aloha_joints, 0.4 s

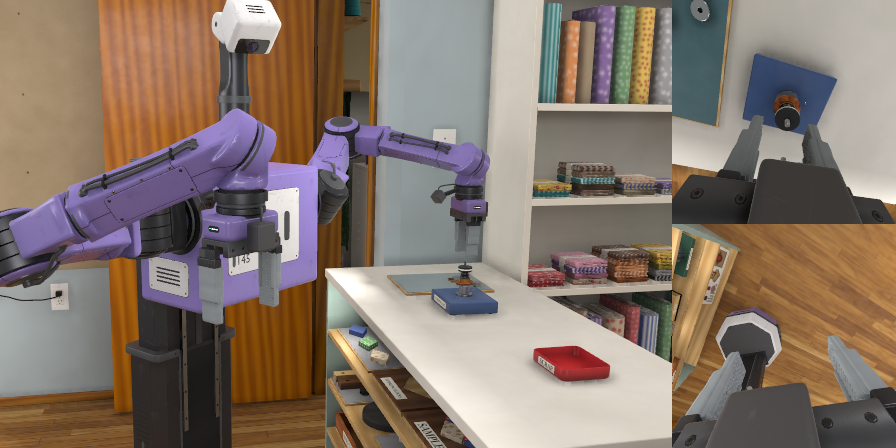R joints 94 77 112 113 40 150 157, 415 -356 232, 0 0 -100, 0 -100 0, 94. L joints 52 130 122 118 -40 -96 75, 274 554 145, 0 1 -100, 80 -59 0, 46. Torso joints 718. Base. Camera 1087 -1041 506, -59 79 -17, 80 61 1
[0.906, 2.270, 2.133, 2.056, -0.694, -1.679, 1.317, 0.49, 1.639, 1.350, 1.963, 1.978, 0.698, 2.622, 2.736, 1.00, 0.718, 0.000, 0.000, 0.000]

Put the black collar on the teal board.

[0.929, 2.255, 2.112, 2.070, -0.709, -1.681, 1.244, 0.49, 1.638, 1.350, 1.964, 1.978, 0.699, 2.621, 2.736, 1.00, 0.718, 0.000, 0.000, 0.000]
